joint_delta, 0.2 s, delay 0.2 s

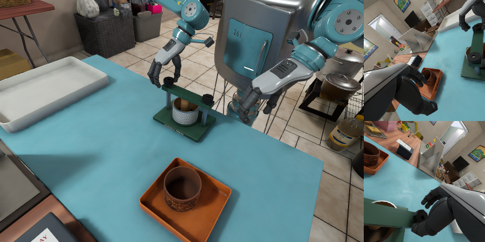R joints 103 20 -100 116 52 -90 106, 487 -38 152, 0 0 -100, 99 -12 0, 51, tips 14 13 125, 21 79 125, 4 79 126. L joints 139 80 -124 139 69 -62 51, 435 278 217, 0 0 -100, -97 23 0, 52, tips 15 -13 125, 21 -80 125, 4 -81 125. Torso joints 229. Base. Camera 806 447 517, -46 -56 -69, -80 59 6

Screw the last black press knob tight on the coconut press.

R498498502432492586382496t501503500i500500500m500500500 L500498500500500500501500t500500500i500500500 B500500500
